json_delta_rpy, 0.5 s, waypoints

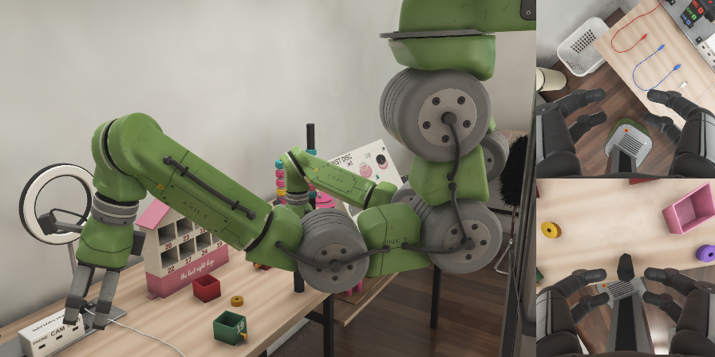R 428 -243 112, 0 0 -100, -42 -91 0, 46, tips 18 -31 130, 18 31 131, -18 31 131, -18 -31 130. L 517 400 308, 29 19 -94, 54 -84 0, 52, tips 18 34 133, 18 -33 133, -18 -34 133, -18 34 133. Base. Camera 40 833 674, 38 -88 -29, -92 -39 -4

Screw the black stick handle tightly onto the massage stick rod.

{"right": {"position": {"x": 0.7, "y": -1.8, "z": -5.9}, "rotation": {"roll": 0.0, "pitch": 0.1, "yaw": 3.0}, "grip": 0.28, "thumb": {"thumb_x": 0.0, "thumb_y": 6.0, "thumb_z": 0.0}, "index": {"index_x": 0.0, "index_y": -5.0, "index_z": 0.0}, "middle": {"middle_x": 0.0, "middle_y": -5.0, "middle_z": 0.0}, "ring": {"ring_x": 0.0, "ring_y": 5.0, "ring_z": 0.0}}, "left": {"position": {"x": 0.0, "y": 0.1, "z": 0.0}, "thumb": {"thumb_x": 0.0, "thumb_y": -0.1, "thumb_z": 0.0}, "index": {"index_x": 0.0, "index_y": 0.2, "index_z": 0.0}, "middle": {"middle_x": 0.0, "middle_y": 0.2, "middle_z": -0.5}, "ring": {"ring_x": 0.0, "ring_y": 0.7, "ring_z": 0.0}}, "base": {"forward": 0.1, "left": -0.1, "turn_left": 0.0}}
